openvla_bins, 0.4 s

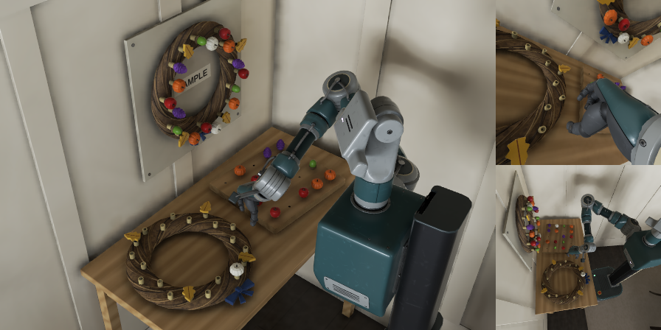R -1 142 1735, -2 77 63, -46 -57 68, 33, tips 15 14 124, 15 80 125, 6 44 74, -10 40 66, -21 39 59. Base. Camera 1317, 0 -78 -62

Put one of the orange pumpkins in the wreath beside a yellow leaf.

134 78 196 129 123 126 88 128 128 128 128 128 128 128 128 128 128 128 128 128 128 128 128 128 128
